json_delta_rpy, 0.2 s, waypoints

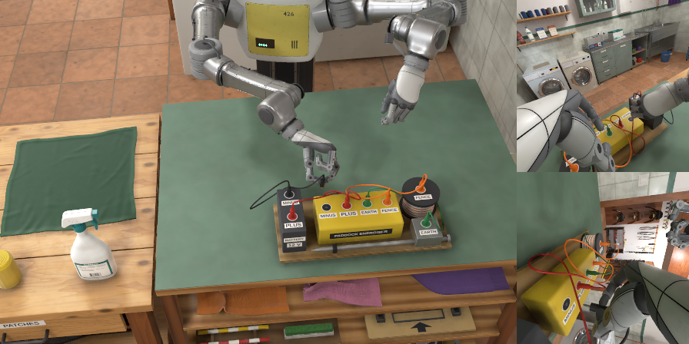R 839 207 169, 75 18 -64, -22 98 2, 0, tips 18 40 122, 20 61 123, 7 48 68, -11 46 60. L 704 352 295, 1 -38 -93, -100 0 0, 11, tips 16 -31 122, 18 -70 124, 7 -47 80, -11 -43 71. Base. Camera 1958 244 1459, -66 -12 -74, -14 99 -4

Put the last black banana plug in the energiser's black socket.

{"right": {"position": {"x": 18.4, "y": 12.6, "z": -25.0}, "rotation": {"roll": 0.1, "pitch": 1.3, "yaw": -0.6}, "thumb": {"thumb_x": 2.0, "thumb_y": 19.1, "thumb_z": -8.5}, "index": {"index_x": 2.1, "index_y": -18.4, "index_z": -10.4}, "middle": {"middle_x": 0.0, "middle_y": -0.2, "middle_z": 0.2}, "ring": {"ring_x": 0.0, "ring_y": -0.7, "ring_z": 0.4}}, "left": {"grip": 0.10, "thumb": {"thumb_x": 0.0, "thumb_y": -0.2, "thumb_z": 0.0}, "index": {"index_x": -0.1, "index_y": 0.3, "index_z": 0.0}, "middle": {"middle_x": 0.0, "middle_y": -0.1, "middle_z": 0.2}, "ring": {"ring_x": 0.0, "ring_y": 0.0, "ring_z": -0.3}}, "base": {"forward": -0.1, "left": 0.0, "turn_left": 0.0}}
